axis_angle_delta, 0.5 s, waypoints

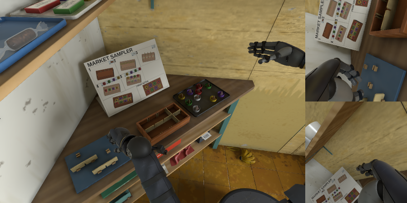R 489 18 368, 51 84 -19, 85 -53 0, 96, tips 15 -12 123, 21 106 124, 4 106 125, -13 107 122, -28 104 102. L 514 603 88, 21 51 -83, -97 23 -10, 16, tips 15 -31 124, 24 -62 125, 7 -62 125, -10 -40 66, -21 -40 59. Camera 125 591 693, 65 -26 -71, -41 -91 -3

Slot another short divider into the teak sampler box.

right position: 0.0 0.0 0.0
left position: -3.0 8.7 -2.5; rotation: 0.00 0.03 1.00 21.6; gripper: 1.6; thumb: 0.0 0.1 0.0; index: 0.0 -0.1 0.0; middle: 0.0 0.0 0.0; ring: 0.0 0.0 -0.1; little: 0.0 0.0 0.0
